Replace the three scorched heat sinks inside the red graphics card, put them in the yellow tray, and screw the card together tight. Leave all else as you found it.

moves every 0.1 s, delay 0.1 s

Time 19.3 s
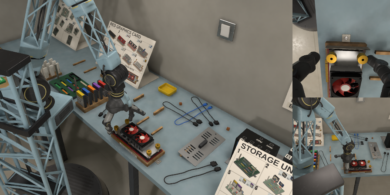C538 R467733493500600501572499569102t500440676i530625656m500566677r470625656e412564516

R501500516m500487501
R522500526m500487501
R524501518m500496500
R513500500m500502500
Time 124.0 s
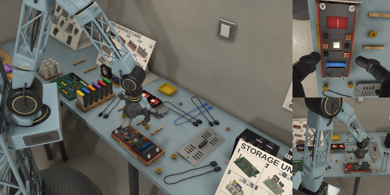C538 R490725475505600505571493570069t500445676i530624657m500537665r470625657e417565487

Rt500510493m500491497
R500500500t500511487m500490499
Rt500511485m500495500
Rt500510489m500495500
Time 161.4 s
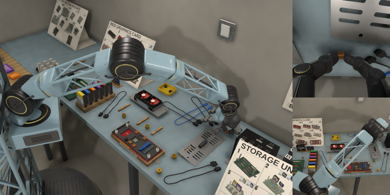C538 R599745495522593530427495568010t500482676i530623658m500515678r470623658e483625458

R500491500i500492506r500492506
R499490500i500493505r500493505
R500490500m500498500
R500490500t500498501i500505497m500503501r500505497
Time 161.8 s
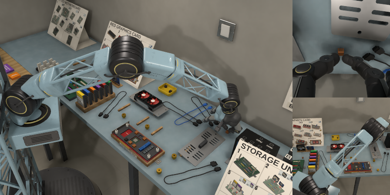C538 R599741495522593530427495568003t500485675i530613666m500511677r470613666e482623458

R500492500t500499500i500512491m500501500r500512491
Rt500503499i500506496m500496499r500506495
Rt500503499i500499500r500499500
Ri500495504m500496499r500495504
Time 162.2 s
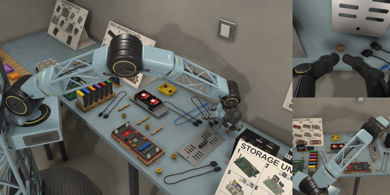C538 R599739495522593530427495568001t500485675i530621661m500510677r470620661e481622458

R500500500499500500500t500501500i500498502m500500499
R500501501496499500500t500496501i500502498m500506501r500501499
R500503502494498500500t500491501i500506495m500512502r500506495
R499505502493498500500t500489501i500507494m500513502r500508493
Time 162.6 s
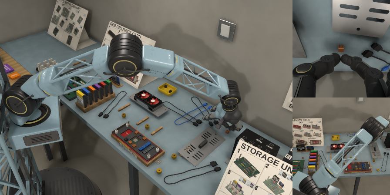C538 R599739495522593528427497568001t500486675i530618663m500510676r470617664e481622460

R499507501495499500500
R500509500
R500509500499500500500
hold
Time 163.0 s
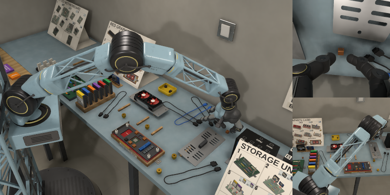C538 R599743495522595522425501566024t500476676i530625657m500522678r470624657e483623464

hold
hold
hold
R500501500
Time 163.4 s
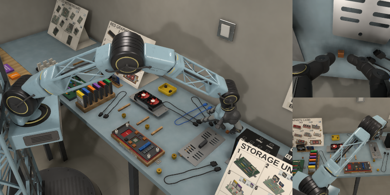C538 R599743495522595522425502566024t500475676i530625657m500523678r470625657e483623464

R500502500
R500504500
R500504500
R500504500
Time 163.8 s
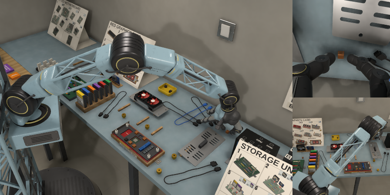C538 R599745495522595522425502566024t500475676i530625657m500523678r470625657e483624464

R500504500
R500504500
R500500500
hold
hold
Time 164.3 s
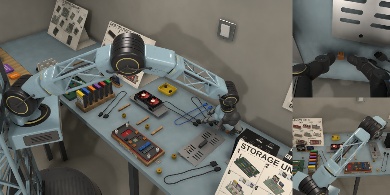C538 R599745495522595522425502566024t500475676i530625657m500523678r470625657e483624464

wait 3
Rt500501500
Rm500499500
Rt500503499i500498502m500495498r500496504
Rt500503499i500494505m500494498r500493506
Rt500503499i500493506m500495499r500493506
R500500500i500493505r500493506
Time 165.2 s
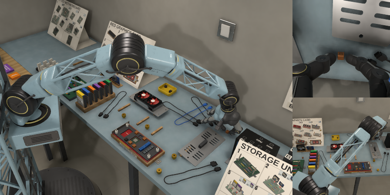C538 R599745495522595522425502566017t500478675i530621661m500518676r470620661e483624464

Rt500500501i500505495m500503502r500506495
Rt500501500i500505495m500500501r500505495
Rt500502500i500499501m500498500r500502498
Rr500496503
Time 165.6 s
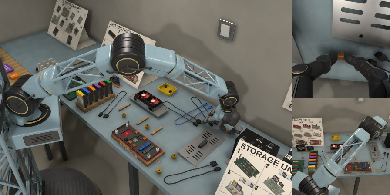C538 R599745495522595522425502566017t500479675i530621659m500518677r470621660e483624464

Rt500502500i500494505m500497499r500492506
Rt500502500i500492506m500497499r500492506
Rt500502500i500493505r500492506
Ri500494504m500499500r500494504
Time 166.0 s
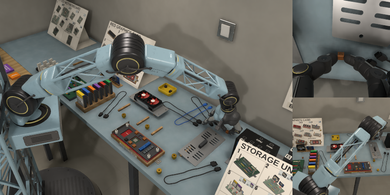C538 R599745495522595522425502566011t500480675i530613666m500515677r470614665e483624464

Ri500497502m500499500r500497502
R500499500m500498500
R500497500
R500494500i500501499
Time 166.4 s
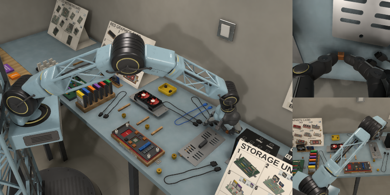C538 R599745495522595522425502566011t500481675i530609669m500515677r470610668e483624464

R499493500t500502500
R499492500m500498500
R500491500
R500492500t500500501i500514489m500501501r500515488
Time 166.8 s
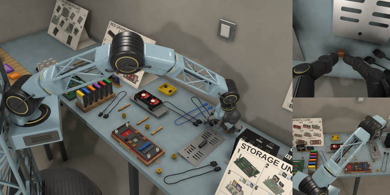C538 R599742495522595522425502566008t500482675i530610668m500513677r470610668e482622464

R500496500m500500501r500515489
R500499500t500503499i500506496m500496499r500507495
Rt500502500i500504497m500500501r500504497
R500497500t500503499i500501500m500497499r500500499
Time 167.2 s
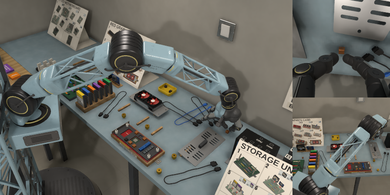C538 R599740495522595522425502566005t500484675i530622659m500511677r470622659e482621464

R500491500t500500501i500503498m500502501r500502498
R499485503
R497482509
R497483512
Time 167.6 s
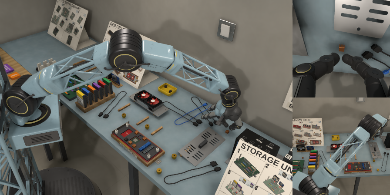C538 R599736496522595522425502567005t500484676i530624657m500513678r470624657e480619465

R497488511
R498494507
R499497503
hold
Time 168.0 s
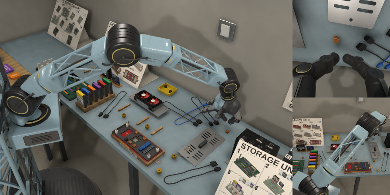C538 R598732500522595522425502566006t500484676i530625657m500513678r470625657e479616467

hold
hold
Rt500497501m500504501
Rt500481506m500522506
Rt500456509m500548507
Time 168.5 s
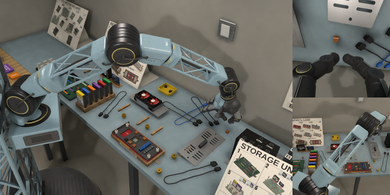C538 R598732500522595522425502566010t500482677i530625657m500516679r470625657e479616467

Rt500442503m500560501
Rt500444495m500543497
Rt500466493m500526495
Rt500480493m500518494
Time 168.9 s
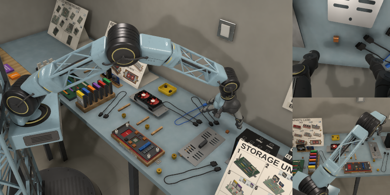C538 R598732500522595522425502566120t500430683i530625657m500572684r470625657e479616467

Rt500489496
Rt500492497
R500501500500500501500t500499498m500499499
R501503499500500502500t500505499m500493500
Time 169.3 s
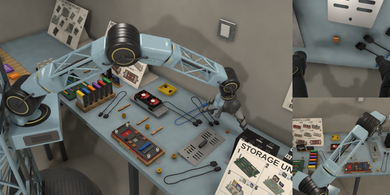C538 R598732500522595522425502566152t500409677i530625657m500589678r470625657e479616467

R501506498500500503500t500509499m500490500
R501507497500500503500t500509499m500490500
R502506497500500503500t500510500m500490500
R501506497500500503500t500508500m500490500
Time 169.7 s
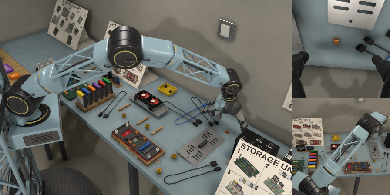C538 R598734499518596522425499566134t500419676i530625657m500577678r470625657e482621467

R501505497500500503500t500507500m500490500
R501506497500500503500t500506500m500489500
R502506498500500503500t500507500m500489500
R501506498500500503500t500507500m500489500
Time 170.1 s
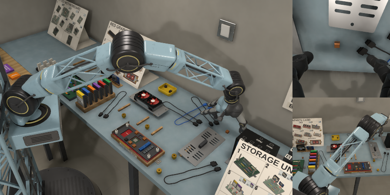C538 R599736498513597522425495566113t500428676i530625657m500564678r470625657e484625467

R501505497500500503500t500508499m500489500
R501506497500500503500t500509499m500489500
R502506498500500503500t500509499m500489496
R501506498500500503500t500509500m500489491
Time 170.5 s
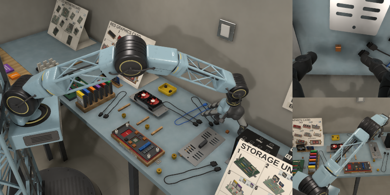C538 R599739497509597522426492566090t500437676i530625657m500550678r470625657e486629467

R501508498t500509500m500489487
R500510499500500501500t500509500m500490486
R500508499t500509499m500491491
Rt500510494m500491496
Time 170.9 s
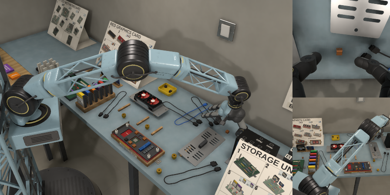C538 R599742496506597522426490566067t500446676i530625657m500536664r470625657e488632467

Rt500511489m500490499
Rt500511485m500494500
Rt500510488m500495500
Rt500509493m500496500
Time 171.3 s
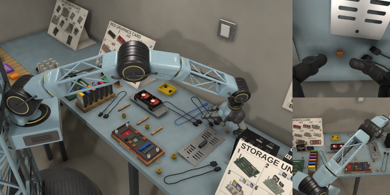C538 R599743496506597522426490566042t500460665i530625657m500525660r470625657e488633467

Rt500507497
Rt500506500
Rt500505501
R500501500t500506501
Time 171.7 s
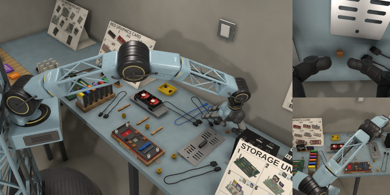C538 R599743496506597522426490566028t500470658i530625657m500522660r470625657e488633467

R500506501t500505500
R500511501t500500499m500498499
R500512500500501500500t500501498i500496503m500495498r500495504
R500509499t500502500i500499500m500499500r500501500
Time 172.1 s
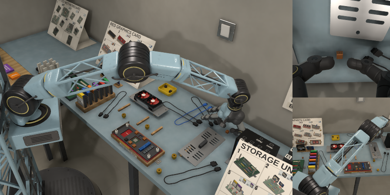C538 R599745496506597522426490566023t500475658i530625657m500521660r470625657e488634467

R500505500t500502500i500499501m500498500r500499501
Rt500502501i500503498m500502501r500502498
Rt500501500r500501499
Rt500502500m500498500
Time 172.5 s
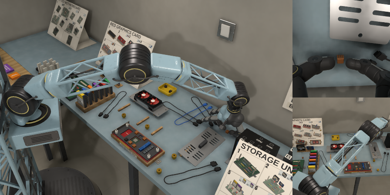C538 R599748496507597522426490567020t500476658i530625657m500519660r470623658e489635467

Rt500505500m500495500
Rt500505500
Rt500505500m500495500
Rt500504500m500495500
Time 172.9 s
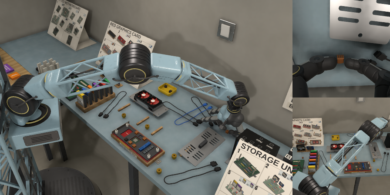C538 R599748496507597522426490567012t500480658i530625657m500515660r470624657e489635467

Rt500504500m500495500
Rt500504500m500495500
Rt500500499m500498499
Rt500501498i500496503m500496497r500495504
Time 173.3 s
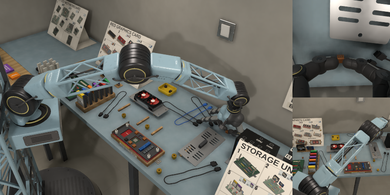C538 R599748496507597522426490567006t500483659i530625657m500512661r470624657e489635467

Ri500493506r500493506
R500499500t500504498i500493506m500495497r500492506
R500496500i500492506m500495498r500492506
R500492500i500493505r500492505
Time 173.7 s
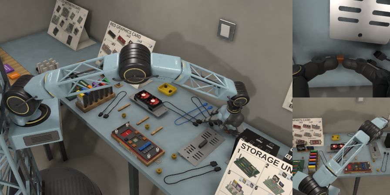C538 R599748496507597522426490567007t500482658i530618663m500512660r470617663e489635467

R500491500
R500491500i500494504r500495504
R500491500
R500491500i500495503r500496503
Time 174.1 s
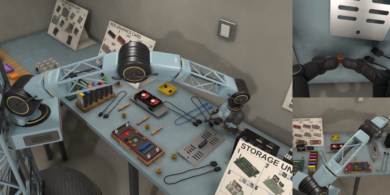C538 R599744496507597522426490567006t500483658i530609669m500512661r470609669e488633467

hold
R500499500i500497501m500494497r500497502
hold
hold
R496493500499501502500
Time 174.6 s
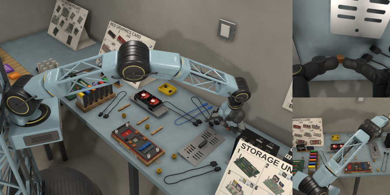C538 R599742496507597522426490567006t500483658i530605671m500512661r470606671e488633467

R490488499497504504500
R476485498494511508500
R464486498491517513500
R454487497489521518500
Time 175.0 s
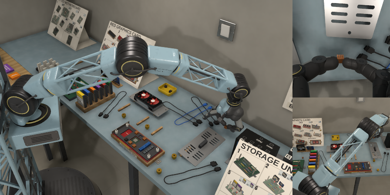C538 R592738495500599516435488575006t500483658i530605671m500512661r470605671e485625472

R450489496489523521500
R448493495491524524500
R447498494493524525500
R447505494496523526500
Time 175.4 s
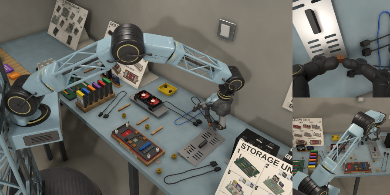C538 R571734494475597507468485594006t500483658i530605671m500512661r470605671e482620477

R447508493498523526500
R447510492501523526500e505511487
R446511492503523526500
R448511493506522524500
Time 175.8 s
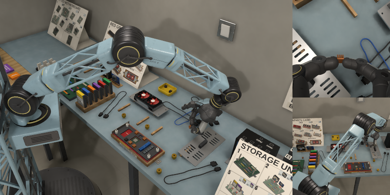C538 R551736491450585516502482598006t500483658i530605671m500512661r470605671e483622474

R453510492507519521500
R465510494506515516500
R477512497505510511500
R488514499503505506500
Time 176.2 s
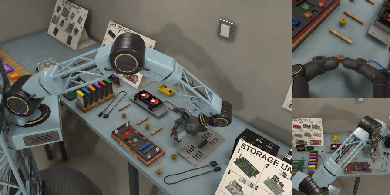C538 R530741489435565540536480591006t500483658i530605671m500512661r470605671e483625463

R495514499
R499509500501500501500
Rt500503499m500494496
hold
